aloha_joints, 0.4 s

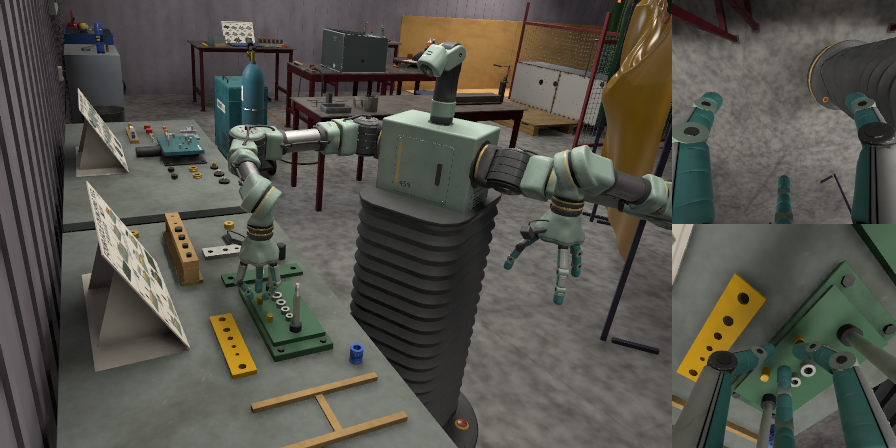R joints 91 31 -99 88 -120 98 47, 550 -170 76, 2 -1 -100, -94 33 -2, 23, tips 0 -19 146, 17 10 146, -16 10 147. L joints 122 86 -98 132 -122 135 -92, 290 403 229, 0 0 -100, 0 -100 0, 142, tips 0 82 147, 71 -41 147, -71 -41 147. Torso joints 381. Base. Camera 1349 572 753, -76 -51 -41, -58 81 7
[2.135, 1.508, -1.716, 2.301, -2.133, 2.348, -1.607, 1.00, 0.000, 0.082, 0.147, 0.071, -0.041, 0.147, -0.071, -0.041, 0.147, 1.587, 0.546, -1.731, 1.542, -2.095, 1.703, 0.820, 0.16, 0.000, -0.019, 0.146, 0.017, 0.010, 0.146, -0.016, 0.010, 0.147, 0.381, 0.000, 0.000, 0.000]

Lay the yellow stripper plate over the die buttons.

[2.136, 1.508, -1.715, 2.303, -2.132, 2.348, -1.606, 1.00, 0.000, 0.082, 0.147, 0.071, -0.041, 0.147, -0.071, -0.041, 0.147, 1.558, 0.283, -1.719, 1.003, -2.031, 1.717, 0.708, 0.16, 0.000, -0.020, 0.146, 0.017, 0.010, 0.146, -0.016, 0.009, 0.147, 0.381, 0.000, 0.000, 0.000]
